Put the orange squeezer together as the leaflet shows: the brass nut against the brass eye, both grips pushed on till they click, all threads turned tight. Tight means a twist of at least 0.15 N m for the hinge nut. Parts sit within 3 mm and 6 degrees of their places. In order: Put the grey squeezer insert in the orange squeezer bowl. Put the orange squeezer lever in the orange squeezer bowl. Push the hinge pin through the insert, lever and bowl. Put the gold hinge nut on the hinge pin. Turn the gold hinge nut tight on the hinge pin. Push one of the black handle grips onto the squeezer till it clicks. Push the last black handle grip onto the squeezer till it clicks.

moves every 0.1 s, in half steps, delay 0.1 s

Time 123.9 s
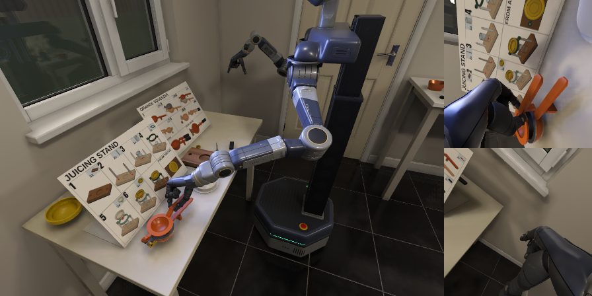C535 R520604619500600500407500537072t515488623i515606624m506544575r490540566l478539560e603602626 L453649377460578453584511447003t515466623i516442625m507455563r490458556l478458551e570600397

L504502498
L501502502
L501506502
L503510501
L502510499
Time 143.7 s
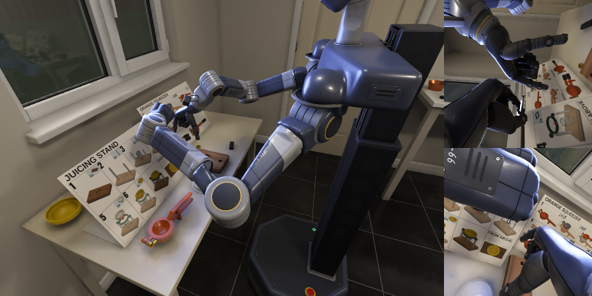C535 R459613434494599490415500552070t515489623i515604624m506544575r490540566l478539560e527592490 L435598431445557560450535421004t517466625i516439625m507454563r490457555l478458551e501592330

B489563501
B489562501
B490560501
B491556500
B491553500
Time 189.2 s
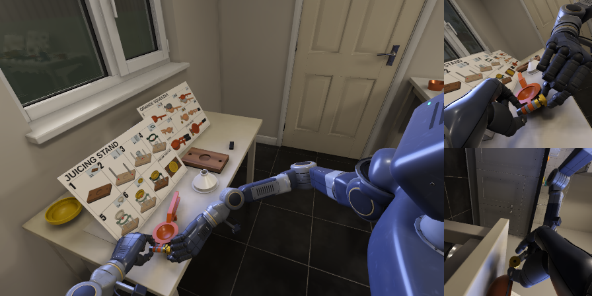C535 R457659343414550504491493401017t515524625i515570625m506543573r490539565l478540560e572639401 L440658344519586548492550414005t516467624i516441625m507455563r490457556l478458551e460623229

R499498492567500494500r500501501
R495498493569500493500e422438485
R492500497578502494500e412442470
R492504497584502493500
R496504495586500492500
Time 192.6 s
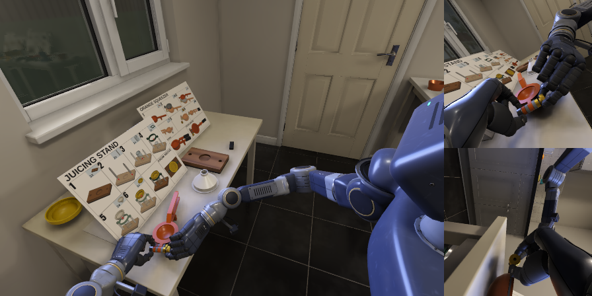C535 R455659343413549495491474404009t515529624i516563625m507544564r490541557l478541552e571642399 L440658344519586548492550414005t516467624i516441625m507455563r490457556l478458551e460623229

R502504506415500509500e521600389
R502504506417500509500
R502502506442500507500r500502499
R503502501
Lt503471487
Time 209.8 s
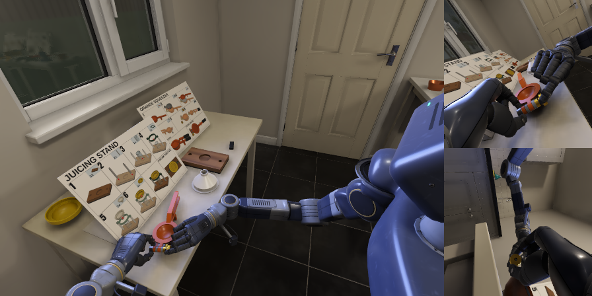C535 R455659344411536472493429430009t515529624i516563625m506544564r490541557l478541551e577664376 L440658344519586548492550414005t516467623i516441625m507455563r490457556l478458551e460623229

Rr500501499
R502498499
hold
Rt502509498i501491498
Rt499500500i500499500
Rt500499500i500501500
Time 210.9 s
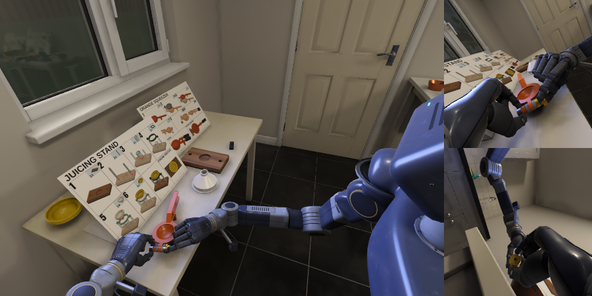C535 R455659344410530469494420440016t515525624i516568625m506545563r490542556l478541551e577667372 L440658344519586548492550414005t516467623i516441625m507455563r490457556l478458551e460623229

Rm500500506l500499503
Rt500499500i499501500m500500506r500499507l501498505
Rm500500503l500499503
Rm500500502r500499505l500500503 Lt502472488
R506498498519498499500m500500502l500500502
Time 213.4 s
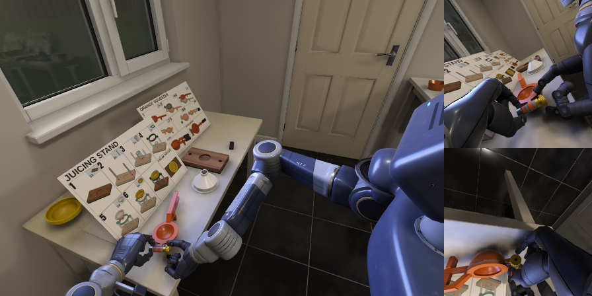C535 R455660343418524552496588453013t515526624i515567626m507543574r490540566l479539560e534610391 L440658344519586548492550414004t515467623i516441625m507455563r490457556l478458551e460623229

Rt500502500
Rt500507498i501492498r500500499l500500499
Rt501514496i502486495m500500497r500500497l500500498
R503498501492500501500t502519494i503481493l501500497
R503498503458500504500m500500497r500500497
R504496505427500507500t502519494m500500497r500500497l501501497
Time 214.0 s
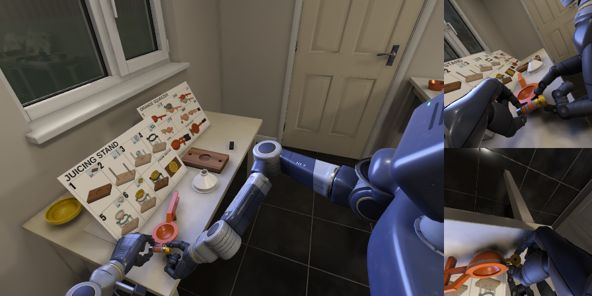C535 R455660342418525551496587451009t515529624i515563625m507543571r491540564l479539558e535610391 L440658344519586548492550414004t515467623i516441625m507455563r490457556l478458551e460623229

R505494507414498508500m500500497
R502494506412498508500m500500497r500500497l500500498e598558543
R502494506412500508500m500500497r500500497l500500498
R503496507412500508500e588594498
R501496508415500509500m500500497r499501498l500501498e582638457
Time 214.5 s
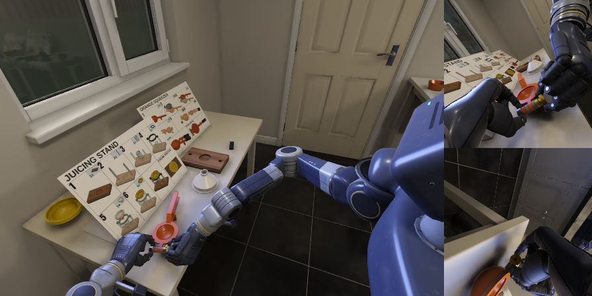C535 R455659343415549522492529405009t514529624i515563625m507543567r491540560l479539554e559625404 L440658344519586548492550414004t515467623i516441625m507455563r490457556l478458551e460623229

R501498508419500508500e567642427
R503498507417500509500e551626405
R503500507415502509500m500501498r500501499l500501499e534604395
R500502506413502510500e518580397
R502504506417500509500
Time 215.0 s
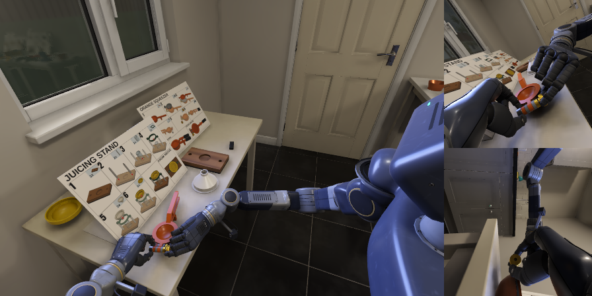C535 R455659343412544483492451413009t514529624i515563625m507544564r490541557l479541552e576659384 L440658344519586548492550414004t515467623i516441625m507455563r490457556l478458551e460623229

R502502506447500507500t503518494r500501499
hold
R503498501498500501500
hold
Rt502515496i502486496r500501499
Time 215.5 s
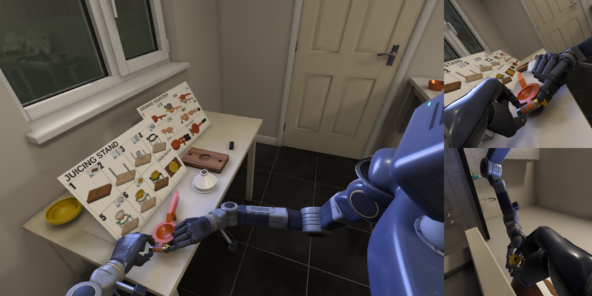C535 R455659344410530468495420440009t515529624i515563625m507545563r490542556l478541551e576667371 L440658344519586548492550414004t515467623i516441625m507455563r490457556l478458551e460623229

R502498499t501506499i501494499r500501500
Rt500499500i500501500r500499500
Rt500498500i500502500r500499500
Rt500497500i500503500
Rt500496500i500503500
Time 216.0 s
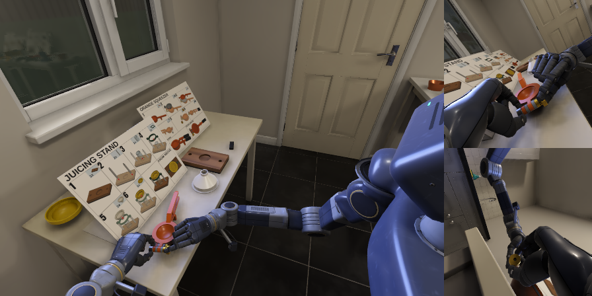C535 R455659344410530468495420440013t515527624i515565626m507545563r490541556l478541551e576667371 L440658344519586548492550414004t515467623i516441625m507455563r490457556l478458551e460623229

Rt500497500i500503500m500500501r500500501
Rm500499505r500499504l501498502
Ri500502500m500499506r500499503l500498505
Rm499500506r500499506
Rm499500506
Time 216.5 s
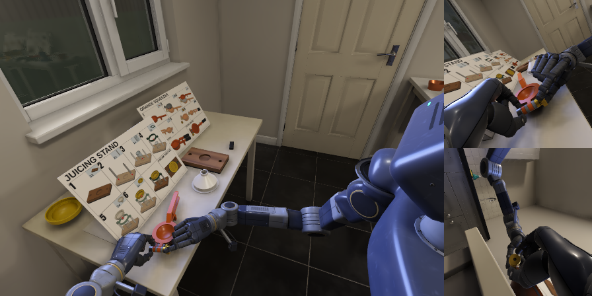C535 R455659344410530468495420440017t515524624i515569626m507543567r491541559l479540554e576667371 L440658344519586548492550414004t515467623i516441625m507455563r490457556l478458551e460623229

Rm500500502r500499503l500500502
R504498498504500498500m500500502r500500502
R509496496533500497500m500500502r500500502l500500502
R515494494567500494500e510466565
R512494493583500491500m500500502r499500502l501500502e500438593
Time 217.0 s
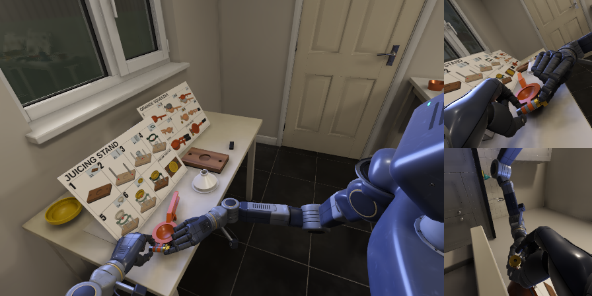C535 R456659343411537474493432427018t515524624i515570626m506543573r491540565l478539558e577666374 L440658344519586548492550414004t515467623i516441625m507455563r490457556l478458551e460623229

R508496492586500492500e480410608
R503498492584500493500
R501500493581500492500
R501500491579498493500e428390552
R497500493581500492500e419420514
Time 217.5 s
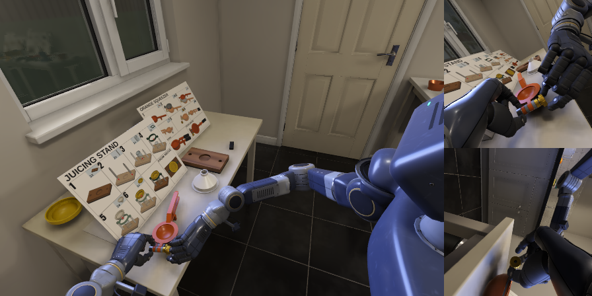C535 R457659343414550507491499400018t515524624i515570626m506543574r490540566l479539559e570640400 L440658344519586548492550414004t515467623i516441625m507455563r490457556l478458551e460623229

R494500496583502491500e409434490
R492502497584502493500
R494504496586500494500
R497504497588502492500
R499500498563502495500
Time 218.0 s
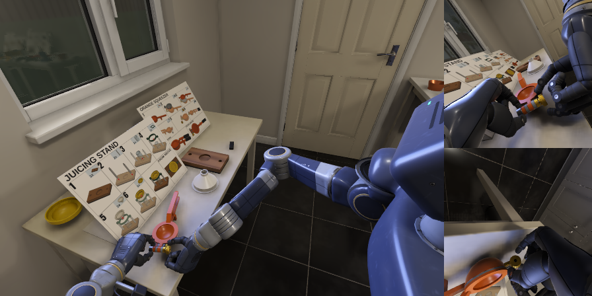C535 R455660342417532545495577436018t515524624i515570626m506543574r490540566l479539559e545620397 L440658344519586548492550414004t515467623i516441625m507455563r490457556l478458551e460623229

R502498499528500499500
hold
hold
R502500499499502498500t500501500i500498500
Rt500505500i500494500
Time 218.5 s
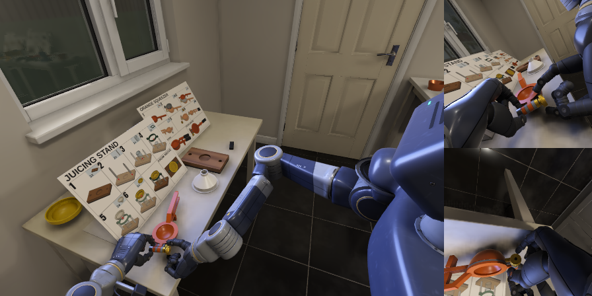C535 R455659343417523552495588453018t515524624i515570626m506543574r490540566l479539559e536615391 L440658344519586548492550414004t515467623i516441625m507455563r490457556l478458551e460623229

R499500498
Rt500504500i500494500
R503500501t500501500i500494500 Lt503473489i506530485
Rt500506499i501492498m500500499r500501499
R503500501496500500500t501513496i502486495m500500497r500500497l500500497
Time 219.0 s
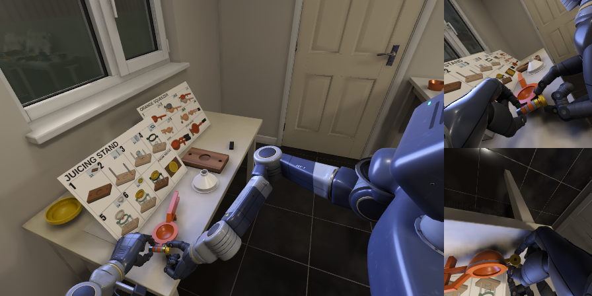C535 R455660342418524552496588453011t515527625i515564626m506543574r490540566l479539559e535615390 L440658344519586548492550414005t515467623i516441625m507455563r490457556l478458551e460623229

R503498501464500502500t502520494i503482493e536516530
R503494503429500506500t502519494m500500497r500500497l501500497
R505492507414500508500t502520494i503483494m500500497r500500497l501501498
R505492507412500508500m500500497r500500497l501501498
R502494506413500510500m500500497r500500497l500500498
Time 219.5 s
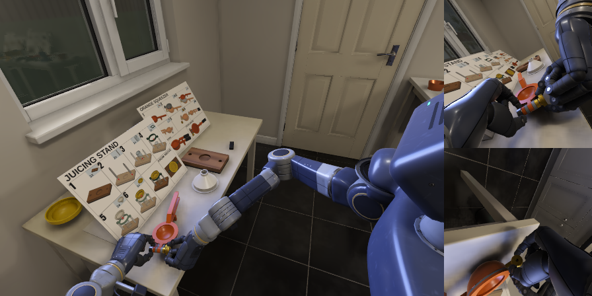C535 R455660343417544534493553415008t514529624i516562625m507543569r490540562l479540555e549623399 L440658344519586548492550414005t515468624i516442625m507455563r490457556l478458551e460623229

R502494506413500510500m500500497r500501497l500500498e586580499
R503494507415500509500e578604468
R501496508417502509500t503516495i501485495m500500497r500501497l500501498e564616436
R501498508415502509500t504517495i502484494m500500497l500501498e549614410
R501500508413500510500t504515496i502485495m500501498r500501498e533600397
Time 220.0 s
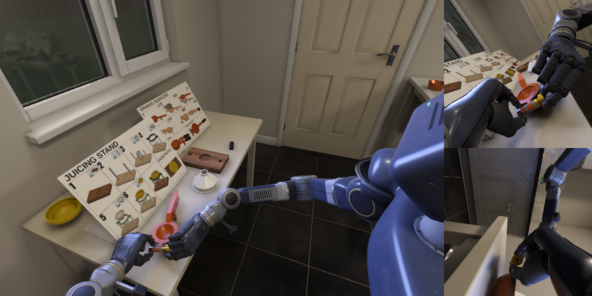C535 R455659343414550499490482402008t514530624i516562625m507544566r490541558l478540553e572648394 L440658344519586548492550414005t516468624i516442625m507455563r490457556l478458551e460623229

R501502508413500510500t503517495i503483494m500501498l500501499e516578398
R503502507418500511500t502518495m500501499r500502499e504556412
R502502506447500507500
Ri502482494
R502498499t502518494
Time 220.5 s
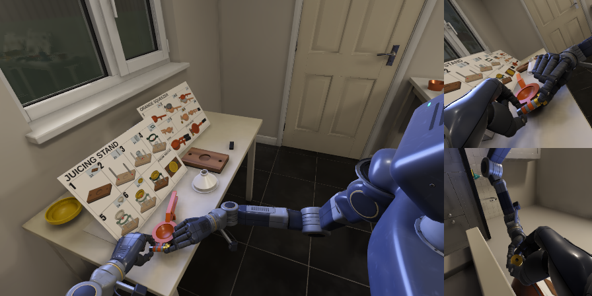C535 R455659344410530468494420440008t515530624i516562625m507545563r490543556l478542551e576667371 L440658344519586548492550414005t516468624i516441625m507455563r490457556l478458551e460623229

hold
Rt502514495i503485495
Rt501505499i501494499
Rt500499500i500501500
Rt500498500i499502500
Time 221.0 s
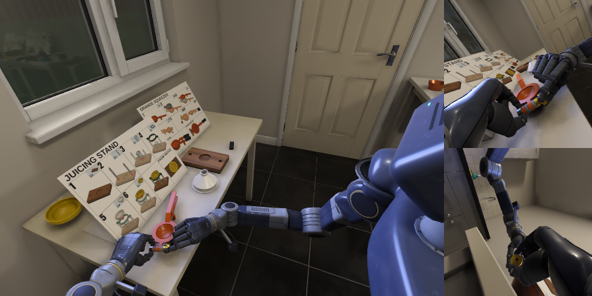C535 R455659344410530468494420440010t516529624i516563626m507545563r490543556l478542551e576667371 L440658344519586548492550414005t516468624i516441625m507455563r490457556l478458551e460623229

Rt499497500i499503500
R503498497500500500500t500496500i500503500
R503498497t500496500i500505499m500500502r500498503l500500502
Rt500498500i500503499m500499507r500498506l501498505
Ri500502500m500498508r500498506l500499503
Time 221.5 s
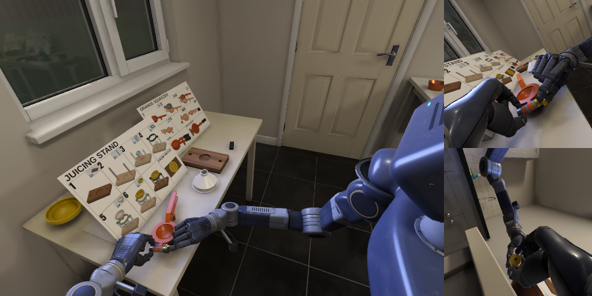C535 R455659344410530469494420441017t516524624i515569625m507545564r490541558l478542552e577667370 L440658344519586548492550414005t516468624i516442625m507455563r490457556l478458551e460623229

Rm500499507r500500502l501498505
Rm499500505r500500502
Rm500500502r500500502
R502498499504500500500m500501502r500499503l500500502
R509496496533500497500r500500502
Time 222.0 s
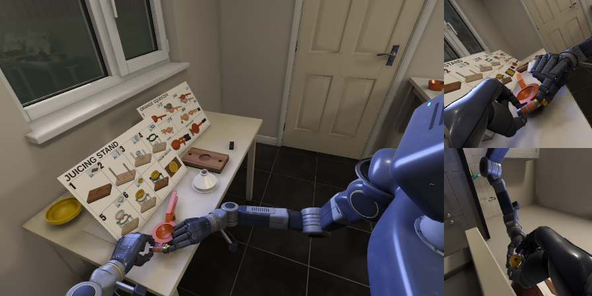C535 R455659344410530469494420440018t516524624i515570626m506543573r490540563l479539558e577667371 L440658344519586548492550414005t516468624i516442625m507455563r490457556l478458551e460623229

R517494493569498493500r500500502e508464566
R512494493583500491500e497438597
R506496493585500491500
R503498492585498491500
R503500492585498491500
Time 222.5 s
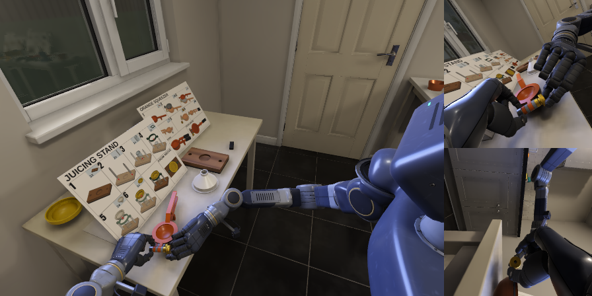C535 R457659343413549496491475404018t516524624i515570626m507544574r490540566l479539559e576654389 L440658344519586548492550414005t516468624i516442625m507455563r490457556l478458551e460623229

R501500491584500493500e428394550
R495500493584500493500e415418514
R491500495586500492500
R491500495588500492500
R494502496588502492500
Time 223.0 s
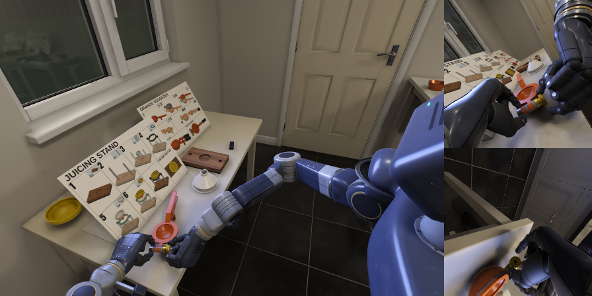C535 R456660342416543534493554416018t516524624i515570626m507544574r490540566l479539559e555628401 L440658344519586548492550414005t516468624i516442625m507455563r490457556l478458551e460623229

R498504496584502493500
R501502497557500496500
hold
R503500503504502498500
hold
